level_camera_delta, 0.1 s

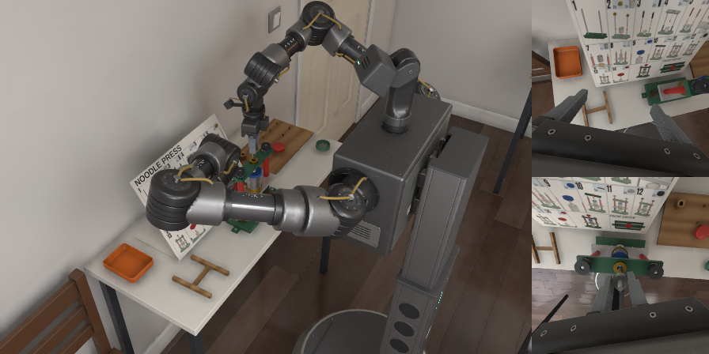R -43 1044 1343, 0 100 0, 25 0 97, 25. L -178 1070 1123, -28 87 40, 82 0 58, 110. Base. Camera 1322, 0 66 75, 100 1 0

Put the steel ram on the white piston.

R498505500500500500488 L500500500500500500500 B500500500
